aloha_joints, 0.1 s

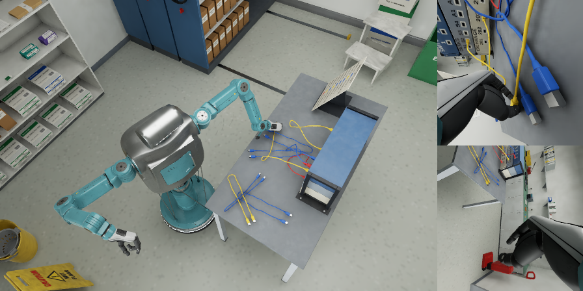R joints 96 94 -56 118 103 -69 -44, 433 -408 1181, 49 -28 -83, 49 87 0, 15, tips 15 26 124, 15 68 126, 6 44 74. L joints 78 101 -126 103 9 -63 80, 187 716 813, -46 55 -70, -77 -64 0, 6, tips 15 -32 124, 15 -63 125, 6 -43 75. Torso joints 297. Base. Camera 970 -208 2526, -45 26 -85, 62 78 -9
[1.353, 1.760, -2.194, 1.794, 0.166, -1.096, 1.403, 0.07, 0.015, -0.032, 0.124, 0.015, -0.063, 0.125, 0.006, -0.043, 0.075, 1.682, 1.640, -0.980, 2.068, 1.795, -1.210, -0.762, 0.15, 0.015, 0.026, 0.124, 0.015, 0.068, 0.126, 0.006, 0.044, 0.074, 0.297, 0.000, 0.000, 0.000]

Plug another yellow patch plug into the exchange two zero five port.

[1.353, 1.760, -2.194, 1.793, 0.165, -1.096, 1.404, 0.02, 0.015, -0.035, 0.124, 0.015, -0.059, 0.125, 0.005, -0.043, 0.074, 1.682, 1.640, -0.980, 2.068, 1.795, -1.211, -0.762, 0.15, 0.015, 0.025, 0.124, 0.015, 0.068, 0.126, 0.006, 0.044, 0.074, 0.297, 0.000, 0.000, 0.000]
